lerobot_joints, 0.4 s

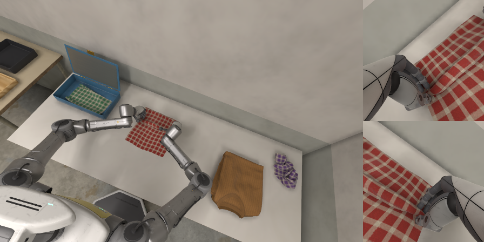R joints 53 41 -71 88 35 -59 71, 730 -166 822, -7 5 -100, 100 -1 -7, 14, tips 16 35 135, 25 65 135, 6 65 135, -11 65 131. L joints 50 30 -60 83 33 -62 53, 734 88 823, -7 -4 -100, -98 19 7, 11, tips 16 -37 134, 25 -64 135, 6 -64 135, -11 -64 131. Torso joints 757. Base. Camera 200 -265 1982, 48 5 -87, 35 -93 14
{"right_j1.pos": 53.5, "right_j2.pos": 41.3, "right_j3.pos": -71.1, "right_j4.pos": 88.4, "right_j5.pos": 35.1, "right_j6.pos": -58.9, "right_j7.pos": 71.1, "right_grip.pos": 13, "right_thumb_x.pos": 15.9, "right_thumb_y.pos": 34.9, "right_thumb_z.pos": 134.7, "right_index_x.pos": 25.0, "right_index_y.pos": 64.6, "right_index_z.pos": 135.1, "right_middle_x.pos": 6.3, "right_middle_y.pos": 64.7, "right_middle_z.pos": 135.2, "right_ring_x.pos": -11.1, "right_ring_y.pos": 64.9, "right_ring_z.pos": 131.3, "left_j1.pos": 49.7, "left_j2.pos": 29.7, "left_j3.pos": -59.7, "left_j4.pos": 83.3, "left_j5.pos": 33.2, "left_j6.pos": -62.2, "left_j7.pos": 53.3, "left_grip.pos": 11, "left_thumb_x.pos": 16.3, "left_thumb_y.pos": -36.8, "left_thumb_z.pos": 134.3, "left_index_x.pos": 24.6, "left_index_y.pos": -64.1, "left_index_z.pos": 135.5, "left_middle_x.pos": 6.3, "left_middle_y.pos": -64.2, "left_middle_z.pos": 135.3, "left_ring_x.pos": -11.2, "left_ring_y.pos": -64.4, "left_ring_z.pos": 131.4, "t1.pos": 757.0, "forward.pos": 0.0, "left.pos": 0.0, "turn_left.pos": 0.0}

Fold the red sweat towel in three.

{"right_j1.pos": 52.3, "right_j2.pos": 41.8, "right_j3.pos": -70.8, "right_j4.pos": 89.9, "right_j5.pos": 32.3, "right_j6.pos": -58.5, "right_j7.pos": 72.7, "right_grip.pos": 20, "right_thumb_x.pos": 14.9, "right_thumb_y.pos": 31.9, "right_thumb_z.pos": 134.6, "right_index_x.pos": 25.0, "right_index_y.pos": 69.1, "right_index_z.pos": 135.2, "right_middle_x.pos": 6.3, "right_middle_y.pos": 69.8, "right_middle_z.pos": 135.1, "right_ring_x.pos": -11.1, "right_ring_y.pos": 70.6, "right_ring_z.pos": 131.3, "left_j1.pos": 48.7, "left_j2.pos": 30.0, "left_j3.pos": -59.6, "left_j4.pos": 84.6, "left_j5.pos": 31.3, "left_j6.pos": -61.8, "left_j7.pos": 54.2, "left_grip.pos": 19, "left_thumb_x.pos": 15.1, "left_thumb_y.pos": -31.8, "left_thumb_z.pos": 134.5, "left_index_x.pos": 24.6, "left_index_y.pos": -69.6, "left_index_z.pos": 135.5, "left_middle_x.pos": 6.3, "left_middle_y.pos": -69.4, "left_middle_z.pos": 135.3, "left_ring_x.pos": -11.2, "left_ring_y.pos": -70.0, "left_ring_z.pos": 131.4, "t1.pos": 757.1, "forward.pos": 0.1, "left.pos": 0.1, "turn_left.pos": 0.0}
